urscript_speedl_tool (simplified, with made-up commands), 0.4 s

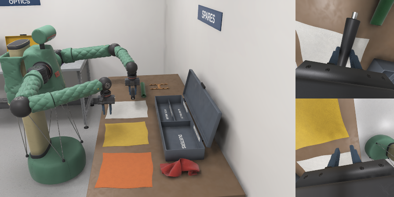R -287 807 1542, 0 100 0, -100 0 -6, 32. L -130 800 1845, 0 100 0, 100 0 6, 31. Base. Camera 1686, -1 42 91, 100 2 0

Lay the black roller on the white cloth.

right: speedl(in_tool([0.000, 0.000, 0.000, 0.00, 0.00, 0.00]), a=5)
right: rq_move(181)
left: speedl(in_tool([-0.140, -0.131, 0.002, 0.00, 0.00, 0.00]), a=5)
left: rq_move(254)
set_base([0.000, 0.000, 0.000])
